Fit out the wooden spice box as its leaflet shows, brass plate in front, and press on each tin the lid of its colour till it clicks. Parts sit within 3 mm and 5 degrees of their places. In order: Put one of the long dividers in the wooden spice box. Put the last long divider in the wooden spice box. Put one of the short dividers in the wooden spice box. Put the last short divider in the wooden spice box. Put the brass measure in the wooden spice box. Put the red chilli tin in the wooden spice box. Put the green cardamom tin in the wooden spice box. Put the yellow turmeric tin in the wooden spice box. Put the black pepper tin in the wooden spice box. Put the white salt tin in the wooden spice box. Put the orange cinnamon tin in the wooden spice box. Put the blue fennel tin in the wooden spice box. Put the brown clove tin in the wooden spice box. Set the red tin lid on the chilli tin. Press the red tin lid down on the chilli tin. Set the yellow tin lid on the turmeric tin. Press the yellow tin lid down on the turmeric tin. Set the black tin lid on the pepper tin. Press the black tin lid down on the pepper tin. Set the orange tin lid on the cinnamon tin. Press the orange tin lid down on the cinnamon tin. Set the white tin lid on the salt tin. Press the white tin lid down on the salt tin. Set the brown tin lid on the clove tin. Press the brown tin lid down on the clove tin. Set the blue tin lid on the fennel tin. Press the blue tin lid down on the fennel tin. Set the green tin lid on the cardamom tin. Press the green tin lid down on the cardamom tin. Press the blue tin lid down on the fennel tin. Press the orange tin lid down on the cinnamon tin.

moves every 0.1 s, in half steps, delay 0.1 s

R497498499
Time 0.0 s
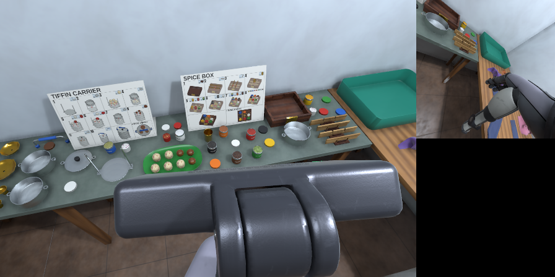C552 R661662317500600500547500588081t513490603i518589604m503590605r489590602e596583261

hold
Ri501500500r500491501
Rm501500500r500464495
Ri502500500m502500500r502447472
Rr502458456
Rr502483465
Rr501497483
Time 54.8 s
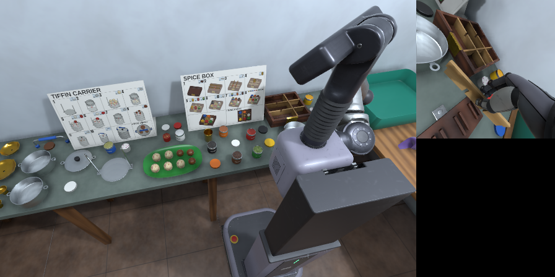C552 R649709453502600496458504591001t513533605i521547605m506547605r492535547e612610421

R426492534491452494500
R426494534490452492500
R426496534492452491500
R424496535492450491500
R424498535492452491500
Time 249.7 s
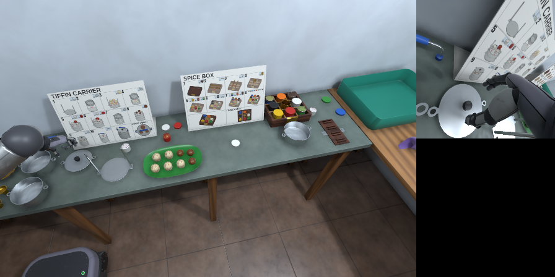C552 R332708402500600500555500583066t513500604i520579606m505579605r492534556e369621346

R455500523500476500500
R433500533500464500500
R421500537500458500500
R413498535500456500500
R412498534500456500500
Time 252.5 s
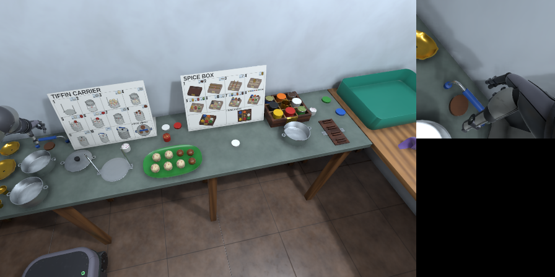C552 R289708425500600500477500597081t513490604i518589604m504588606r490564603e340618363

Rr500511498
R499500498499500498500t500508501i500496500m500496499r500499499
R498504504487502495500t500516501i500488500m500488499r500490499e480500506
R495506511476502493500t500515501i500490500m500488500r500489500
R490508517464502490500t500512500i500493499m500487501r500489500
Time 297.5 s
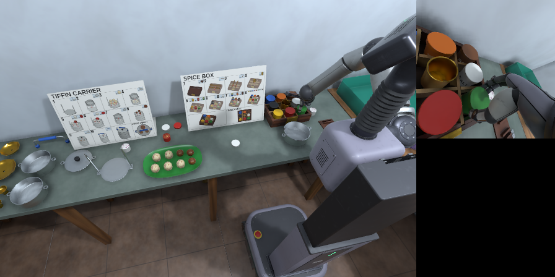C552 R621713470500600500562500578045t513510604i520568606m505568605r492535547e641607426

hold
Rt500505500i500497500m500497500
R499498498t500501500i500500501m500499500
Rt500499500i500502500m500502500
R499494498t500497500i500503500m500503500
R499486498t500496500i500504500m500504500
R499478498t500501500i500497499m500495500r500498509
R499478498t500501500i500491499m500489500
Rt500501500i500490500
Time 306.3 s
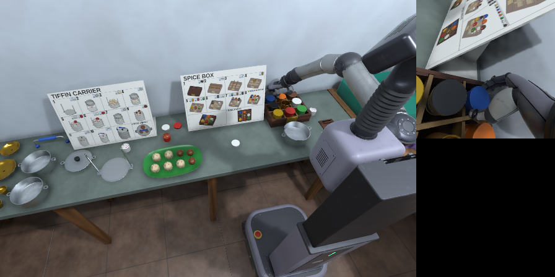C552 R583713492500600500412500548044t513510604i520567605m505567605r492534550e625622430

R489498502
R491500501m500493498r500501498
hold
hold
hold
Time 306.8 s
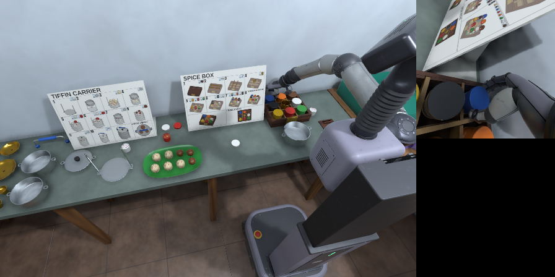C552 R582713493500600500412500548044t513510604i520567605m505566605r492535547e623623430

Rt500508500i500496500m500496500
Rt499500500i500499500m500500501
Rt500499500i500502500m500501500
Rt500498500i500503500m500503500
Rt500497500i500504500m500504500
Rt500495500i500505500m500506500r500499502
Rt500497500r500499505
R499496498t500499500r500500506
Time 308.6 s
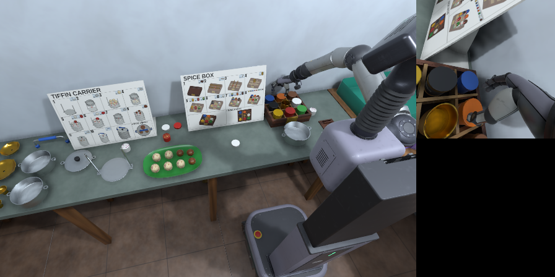C552 R594706495500600500419500558057t512504605i520574606m505574606r492534555e631615429

R510498500
hold
hold
R498510497
R498522497
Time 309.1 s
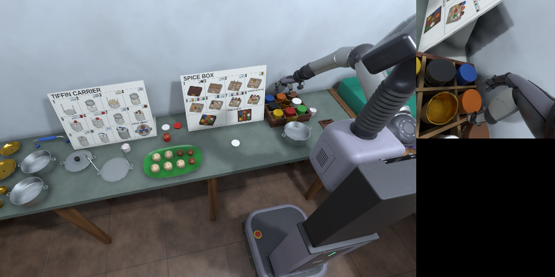C552 R599707496500600501422500562057t512504605i520574606m505574606r492534555e633614429

R498532497
R496534498t500504500i500497500m500496500
R499526498t500505500i500496500m500495500
R499516498500500500500i500496500m500495500
Rt500504500i500496500m500495500
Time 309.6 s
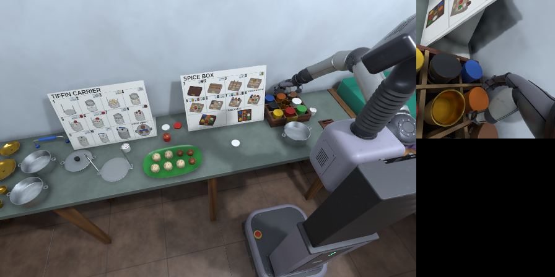C552 R599713496500600500422500562050t512508605i520571606m505570606r492534555e633618430

Rt500504500i500495500m500495500
Rt500499500m500500499
Rt500504500i499499500m500498499
Rt501510499i499498499m500496499r500500498
Rt501516498i499495499m500493499
Ri500494499r500500497
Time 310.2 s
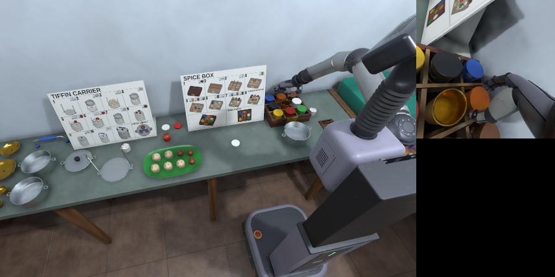C552 R599713495500600500422500562046t512510604i520568605m505567605r492534554e633619431

Rt501515498i500492499m500491498
Rr500500498
Rr500500498
Rm500492499r500500498
R499496498
Rr500501498
R497496502
hold
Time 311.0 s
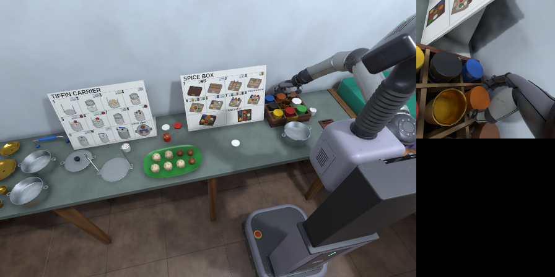C552 R599713496500600500422500562044t513510604i520568605m505567605r492535549e633619431

R497500502r500501498
hold
hold
R499500498
hold
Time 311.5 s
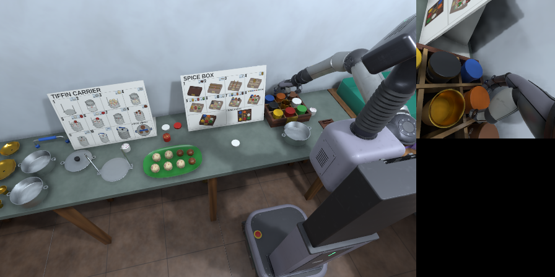C552 R598713496500600500422500562044t513510604i520568605m505567605r492536547e633620431

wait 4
R501500497
hold
hold
hold
Rt500508499i499496500m500496499
R499498498t500499500i500499500m500499500
Rt500499500i500502500m500501500
Rt500498500i500503500m500503500
Rt500497500i500504500m500504500
Rt500495500i500505500m500506500r500499502
Rt500497500i500503500r500499504
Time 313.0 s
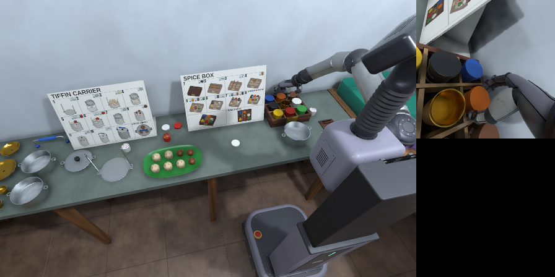C552 R599713496500600500422500562051t513507604i520571605m505570605r492536547e633620431

Rr500498505
Rr500499505
Rr500500504
R499496498r500500503
hold
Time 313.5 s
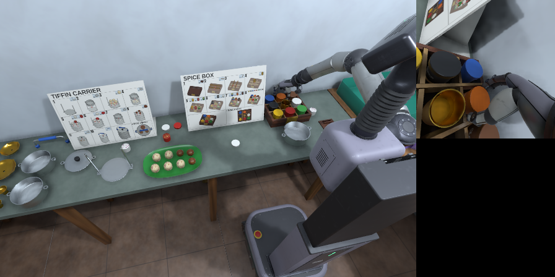C552 R599713496500600500422500562057t513504604i520574605m505574605r492534553e633620431

hold
R499482498
R499464496500502500500t500497500i499504500m500504500
R503442486500506500500t500489500i499509501m500511500e505448482
R504430471500514500500e511428473
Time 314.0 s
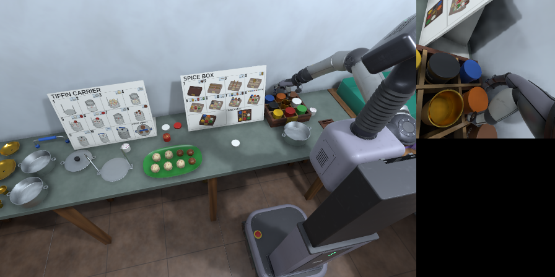C552 R599712496500600500422500562058t513504604i520574605m505575605r492534555e633618430

R508428451500524500500i500507500
R511432434500532500500
R515436422500538500500
R515438419500540500500
R515444422499538498500
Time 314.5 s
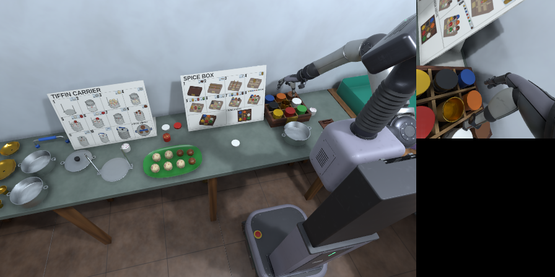C552 R600698487500600501433499575080t512493604i520586605m505585605r492534555e637601423

R513450431499534498500
R510458440499528498500e522452454
R507466454500522500500
R504478471
R501490484
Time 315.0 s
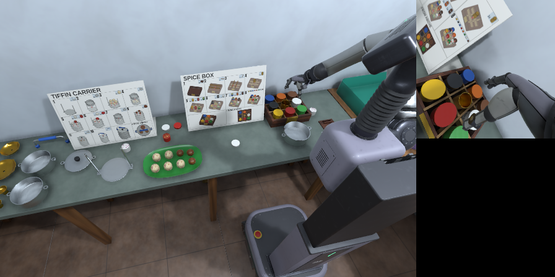C552 R603688473500600500453500588080t512493604i520586605m505585605r492534555e646589413

R501496494499502498500
hold
hold
hold
hold
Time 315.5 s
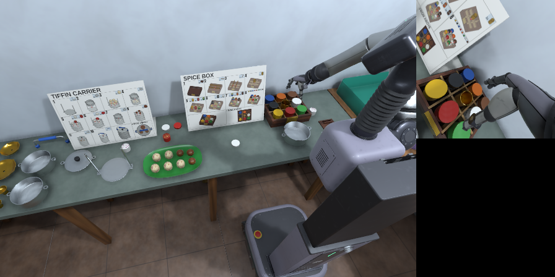C552 R604686472500600500455500589080t512493604i520586605m505585605r492534555e645588411

hold
hold
hold
hold
hold
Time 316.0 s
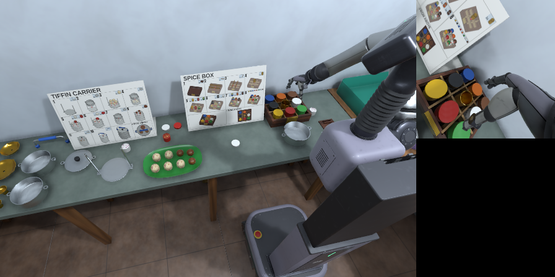C552 R604686472500600500455500589080t512493604i520586605m505585605r492534555e645588411

hold
hold
hold
hold
hold
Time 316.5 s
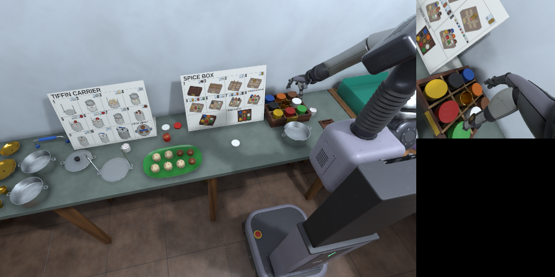C552 R604686472500600500455500589080t512493604i520586605m505585605r492534555e645588411

done
